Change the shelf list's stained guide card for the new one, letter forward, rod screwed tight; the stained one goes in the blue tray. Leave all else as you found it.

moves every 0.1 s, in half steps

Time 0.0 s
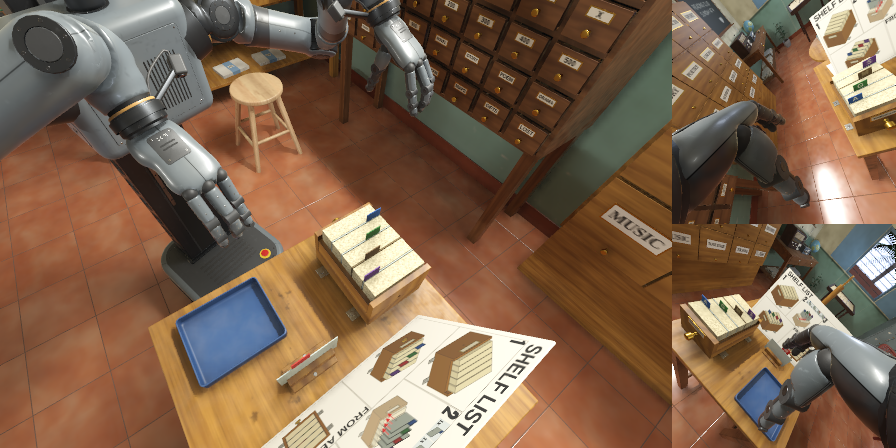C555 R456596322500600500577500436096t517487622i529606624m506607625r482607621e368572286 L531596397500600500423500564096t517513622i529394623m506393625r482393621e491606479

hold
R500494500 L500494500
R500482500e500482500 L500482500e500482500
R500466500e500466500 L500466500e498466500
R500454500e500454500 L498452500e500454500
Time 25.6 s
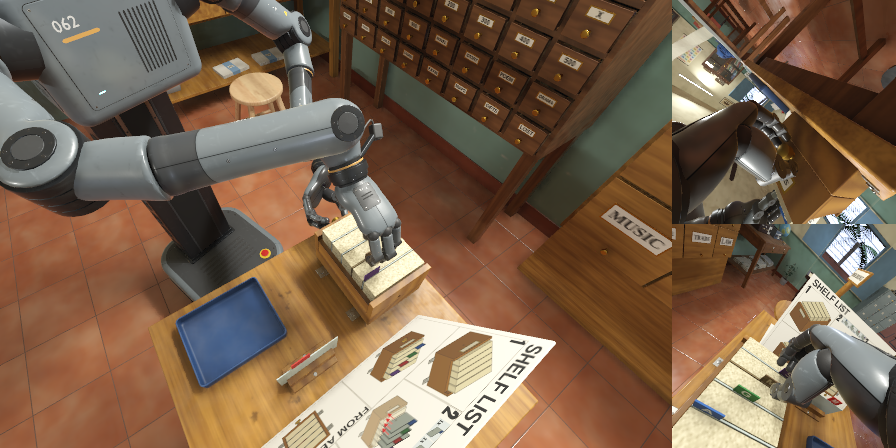C555 R520623323505600493557491418028t517524624i525569625m506569624r485570621e420569315 L503651355557500418578469555030t517477623i526430625m506430625r485430621e470607486

L500496500569502403500
L500496500567502406500
L500496500567500404500e509510479
L500496498567500404500
L497498496567500404500e516526445
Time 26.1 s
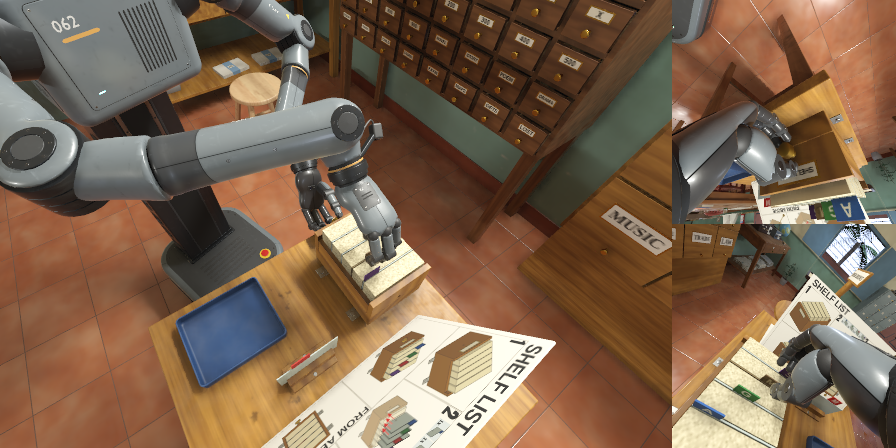C555 R520623323505600493557491418028t517524624i525569625m506569624r485570621e420569315 L503649355556499417511401508030t517477623i526430625m506430625r485430621e472607482

L498498498562498410500
L498498498539498444500
L498500498514498482500
hold
L498502500500500500500
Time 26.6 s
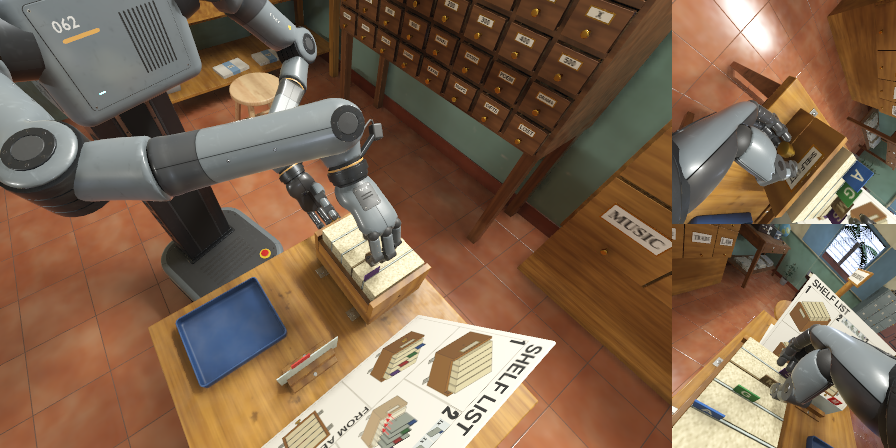C555 R520623323505600493557491418028t517524624i525569625m506569624r485570621e420569314 L503649355557500418478404485030t517477623i526430625m506430625r485430621e474611474

L500502500
hold
hold
hold
L500500500500500502500t500496500i500505500m500505500r500504500
L500500500499500504500
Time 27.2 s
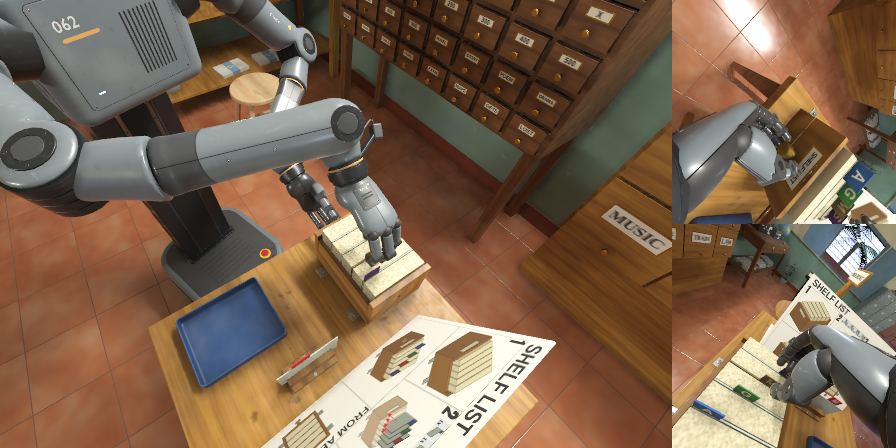C555 R520623323505600493557491418028t517524624i525569625m506569624r485570621e420569314 L503650355557500418478404485029t517476623i525431625m506431625r485431621e474611474

Lt500496500i499505500m500505500r500504500
L500500500498500502500t500497501i500501500m500505500r500504500
L498498500498500502500t500497501m500505500r500504500
L498498500498500502500t500496500m500500499r500504500
L500498500496500503500t500494500r500504500
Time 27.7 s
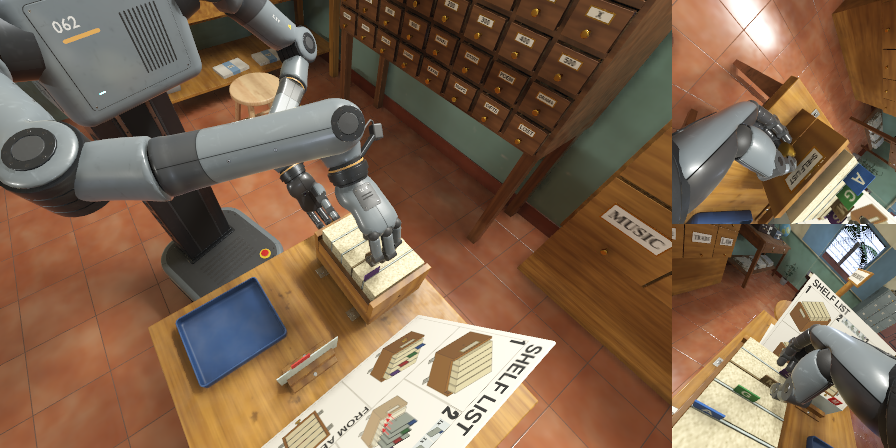C555 R520623323505600493557491418028t517524624i525569625m506569624r485570621e420569314 L503650355557500418481403486020t517471624i525434625m506436625r486437621e474611475

L500498500493500509500t500494500r500504500
L502502502472500542500t500499500i500502500r500502500
L505504505446498578500t501489496i499509498m500504499
L503504506435498596500t503476490i499515495m500507498
L501506504433500598500t505467485i499518493m500510497
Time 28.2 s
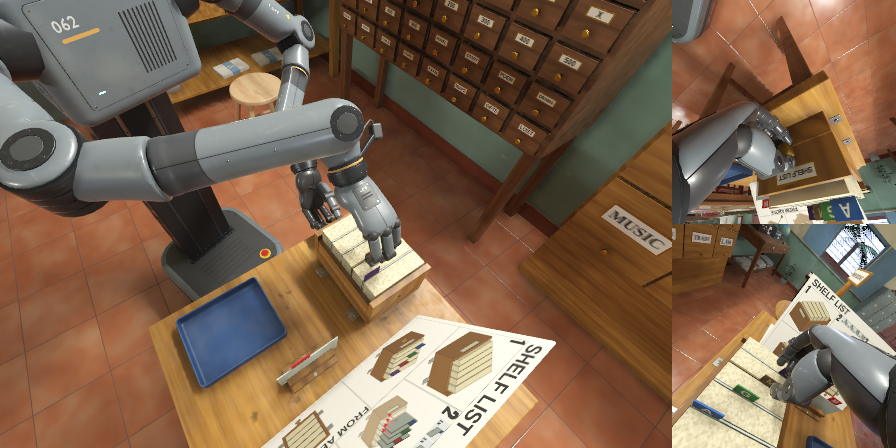C555 R520623323505600493557491418028t517524624i525569625m506569624r485570621e420569314 L503650355557500418520403514016t516468624i525436625m506435624r486441621e472607483

L499506504431500599500
L496506503431500599500i499517494m500510497
L496506503431498599500t507468486
L494506501431498599500m500510496e507510481
L494506501433498596500
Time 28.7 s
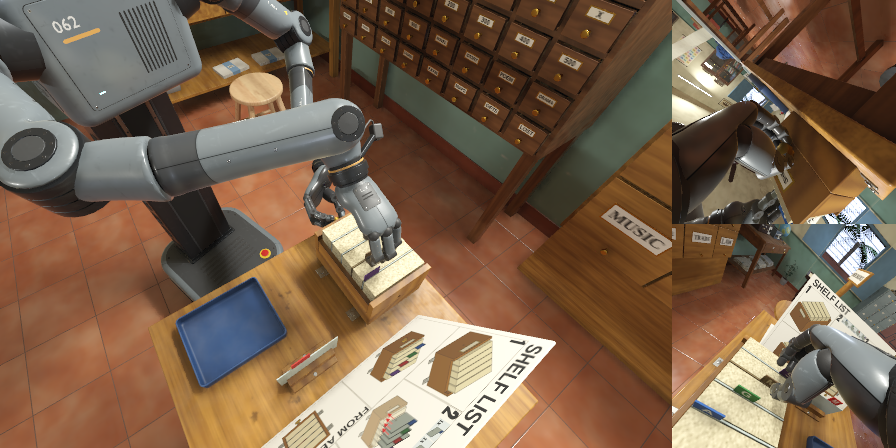C555 R520623323505600493557491418028t517524624i525569625m506569624r485570621e420569314 L504651355557500418582490557013t515467623i525437624m506436624r486441621e471607485

L494504499431498599500
L492504499431500599500
L492502499431500597500
L492500497431498597500e462552443
L492498497433498598500e456546446
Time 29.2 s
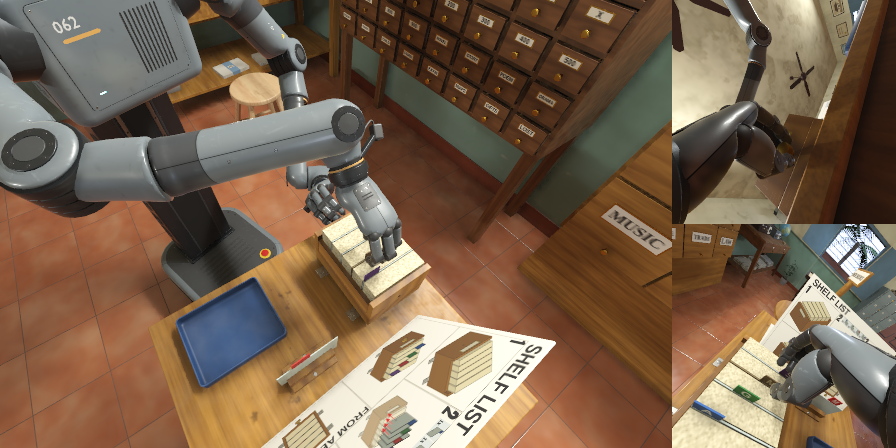C555 R521623323505600493557492418028t517524624i525569625m506569624r485570621e420569314 L503652354557500418551579535013t515466623i525437625m506436624r486441621e466619471

L492496497431498599500e449542453
L492494497431498597500
L492492497431498597500t508468485
L494492499431498599500
L496490499431498599500e444518492
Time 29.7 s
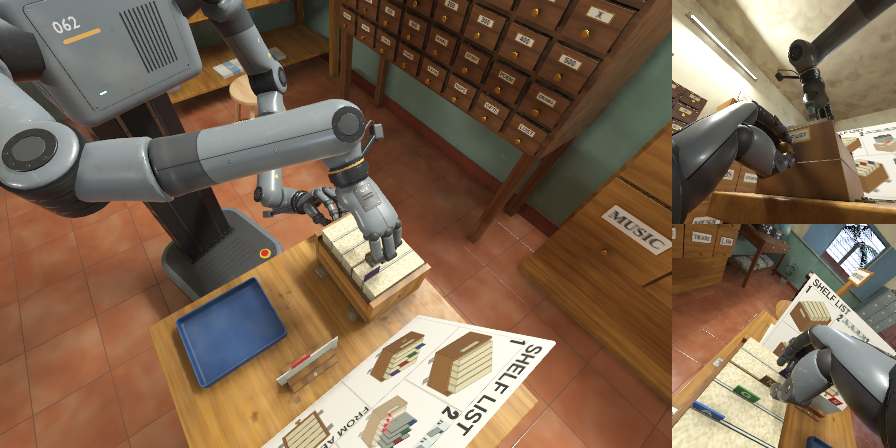C555 R521623323505600493557492418028t517524624i525569625m506569624r485570621e420569314 L502651354557500418456585470013t516466623i525437625m506436624r486441621e451628462

L496492501431498599500e448512501
L498492500431498599500e446510506
L500494500431498597500e445508512
L502496502433498596500
L500496502438498590500e460500516
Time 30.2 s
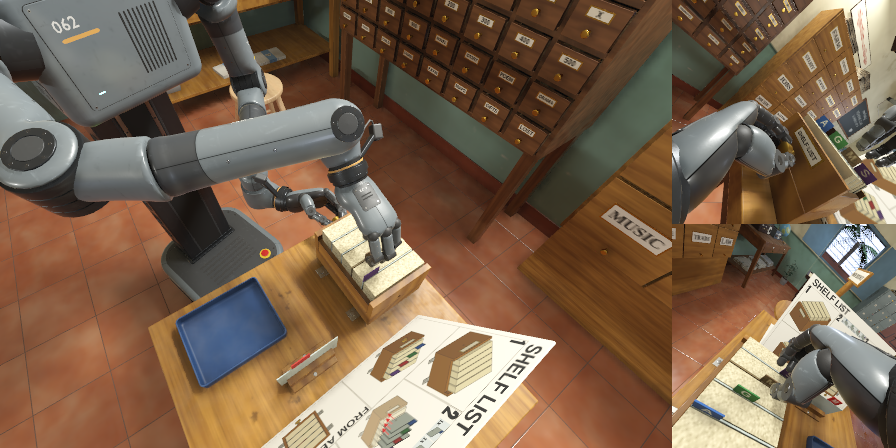C555 R520623323505600493557492418028t517524624i525569625m506569624r485570621e420569315 L502650354557500418418489443013t517466623i525436625m506436624r486441621e437630464

L497498507459498556500
L493502509487500520500t506469486i498519493
hold
hold
hold
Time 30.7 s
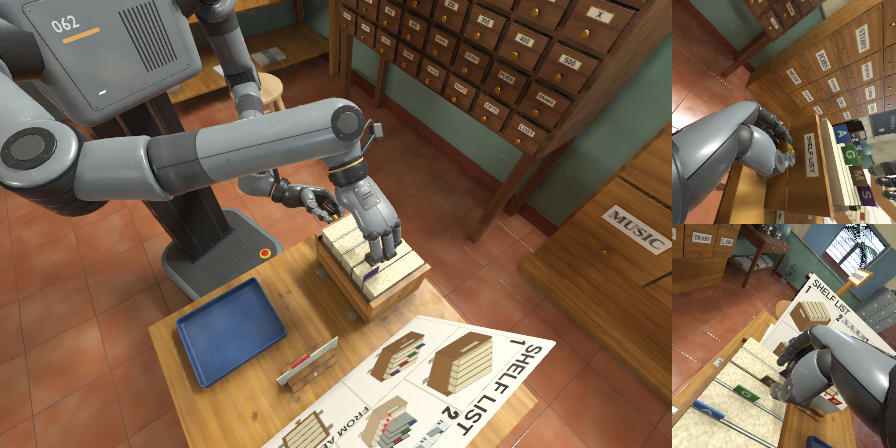C555 R520623323505600493557491418028t517524624i525569625m506569624r485570621e420569315 L501649355557500418425459448013t517466623i525436625m506436624r486441621e433630466

hold
R500512500t500506500i499494500m500496501r500495500 L486500518
R500526500 L473498536
R498530500t500506500i499494500m500495500r500494500e500502502 L461498554
R498526502t500505500i499494500m500494500r501494500e502496502 L456498561
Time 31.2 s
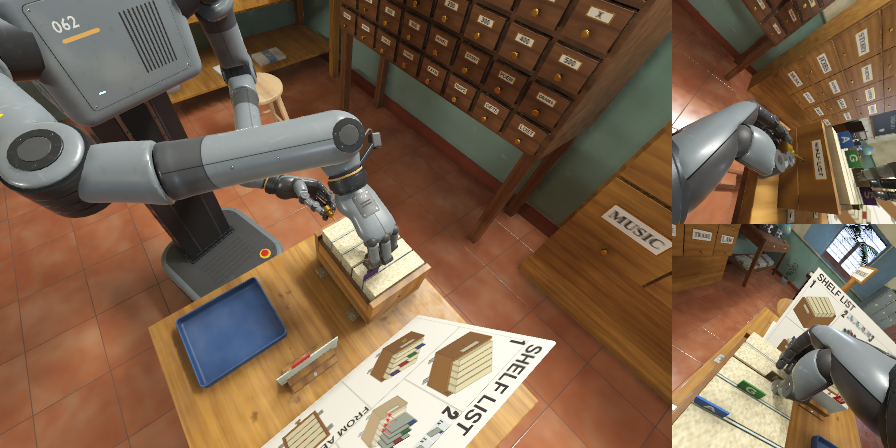C555 R520628323504600493557492418018t517530624i525563625m506565625r486565621e420570315 L496649362557501418425459447013t517466623i525436625m506436624r486441621e430628473

R500520500t500505500i499494500m500494500r500494500 L459500556
R500518500t500505500i499494500m500494500r501494500 L468498543
Rt500505500i499493500m500494500r501494500 L483498523
R500504500500502500500t500505500i499494500m500494500r501494500
R500500500t500505499m500494499r500494500 L500500500
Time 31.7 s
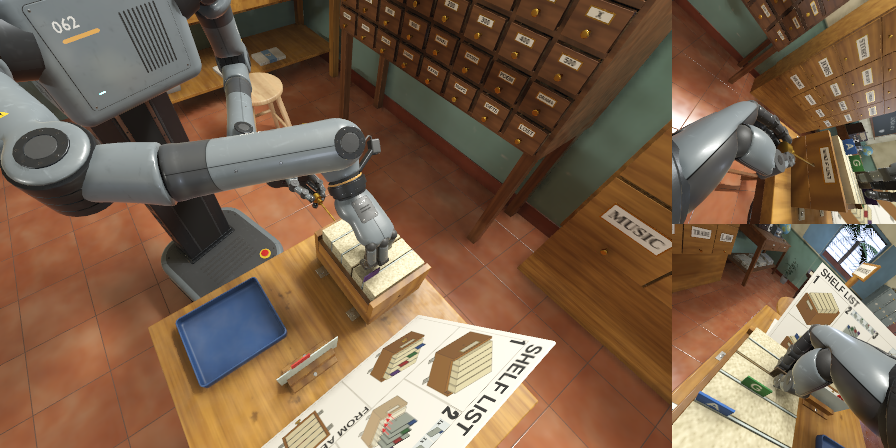C555 R520631323505600493556491418000t517537624i524554626m506555625r487554621e421571316 L490650372557501418425459447013t517466623i525436625m506436624r486441621e425624482

R500498500500502500500t500502499i500497499m500497499
R500500500500500500500t501512495i499490496m500497498r501494499
R500496500500498500500t503524490i499484493m500494497
R498476500t505533484i498480490m500492495
R498452500t505531484r500499500
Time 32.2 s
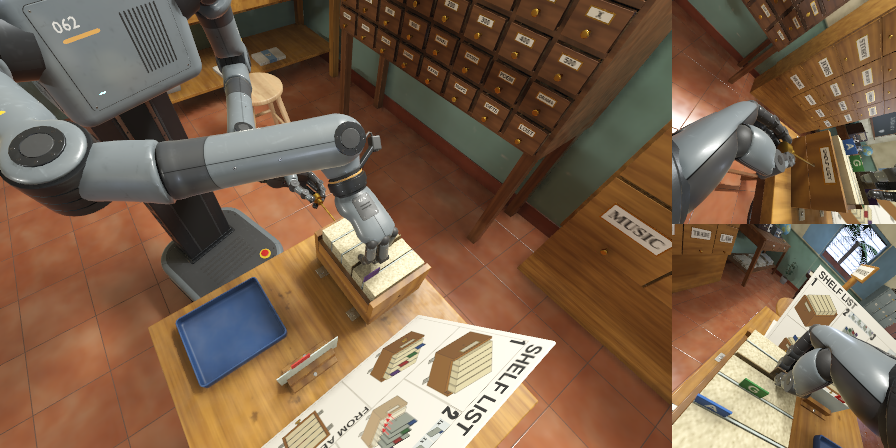C555 R520629323505600493557491418000t517540623i524552625m506553624r487548621e421570315 L490650372557501418425459447013t517466623i525436625m506436624r486441621e425624482

R500430500t505530485i498479490
R498414498500498500500m500491496
R484406490
R469408480502500502500e473468465
R443430472507500505500e457482454
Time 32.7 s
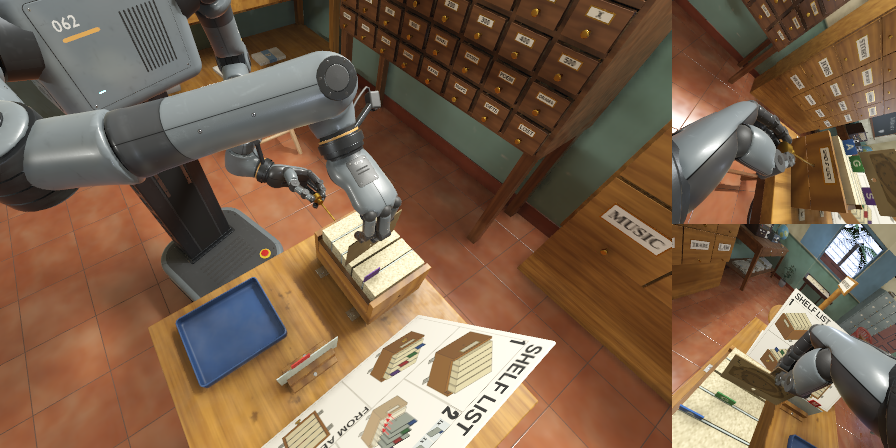C555 R516605321505600494557492418000t516541623i524552625m506554625r487547621e417560310 L490650372557501418425459447013t517466623i525436625m506436624r486441621e425623482

R418458465509502507500e437490440
R404490465509502507500e425500438
R397512468511502509500
R395520468512500510500
R395522470512500510500
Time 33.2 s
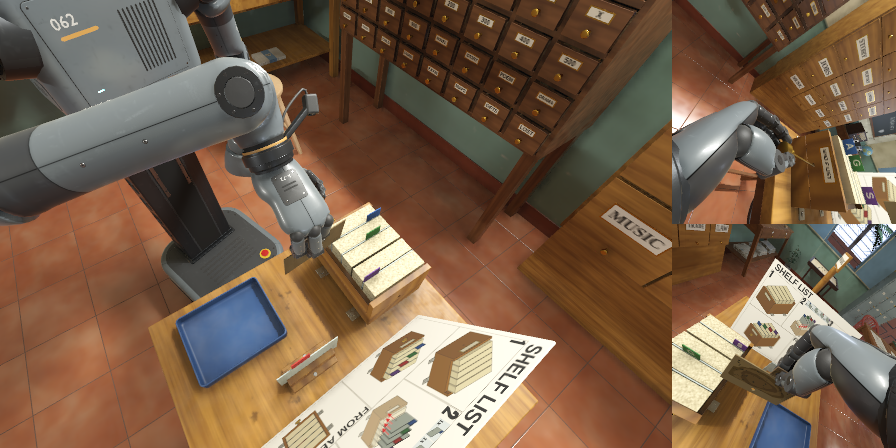C555 R489604312498600503557503418000t516541623i524552625m506554625r487547621e397560294 L490650372557501418425459447013t517466623i525436625m506436624r486441621e425623482

R395522470514502510500
R395522470514502510500
R395524468512502510500
R395528468512502510500e397506482
R403542469512500510500e404512491
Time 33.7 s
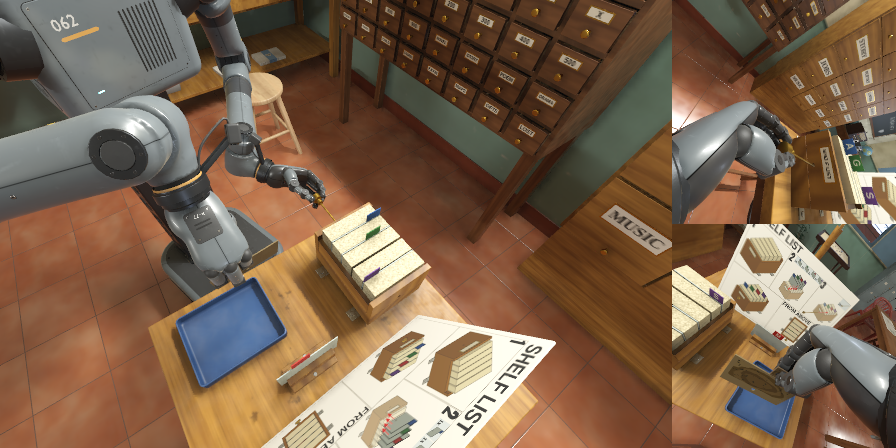C555 R461611305491599513555516418000t516541623i524552625m506554625r487547621e371561287 L489650372557501418425459447013t517466623i525436625m506436624r486441621e425623482

R413558468512500510500m500490494e411516498
R431576469509502509500e428514502
R450588473507502505500
R464584477507500503500
R477564483505500503500
